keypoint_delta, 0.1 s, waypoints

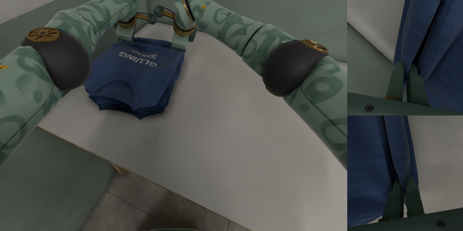R 14 337 573, -13 83 55, 21 -52 83, 7. L -171 333 621, -15 81 56, -20 53 -82, 7. Base. Head 0 54. Camera 1228, 0 81 58, 100 0 0

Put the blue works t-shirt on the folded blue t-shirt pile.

R500500500497509488503493513 L500499501496508487502493511 E500501
